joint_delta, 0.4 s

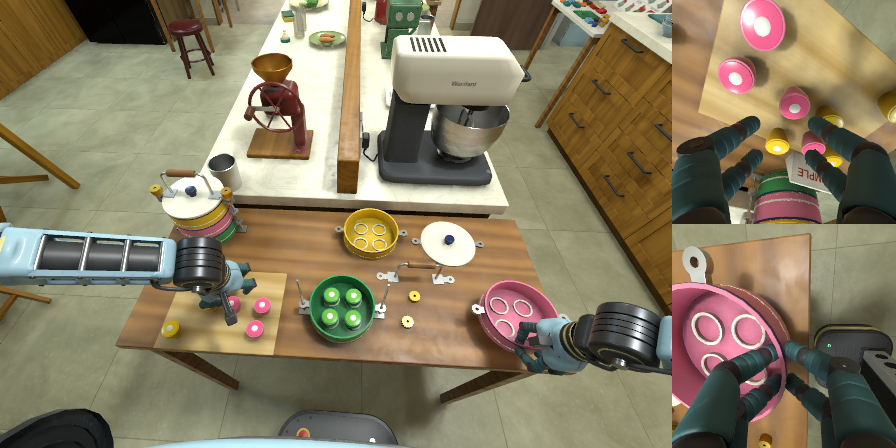R joints -23 105 -27 129 -129 37 62, 301 -374 72, 17 -1 -99, -99 3 -17, 0, tips 18 -5 130, 19 7 130, -19 6 130, -19 -6 130. L joints 87 62 -125 125 -133 66 -161, 384 258 86, 24 14 -96, -51 86 0, 44, tips 19 30 131, 19 -30 131, -19 -29 131, -19 30 131. Torso joints 811. Base. Head 4 53. Camera 127 4 683, 60 4 -80, 6 -100 0

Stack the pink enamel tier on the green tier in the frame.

R565263658547545820389500t500528481i500462468m500462469r500538468 L501501500502500501500500t500500500i500500500m500500500r500500500 B500500500 E500500
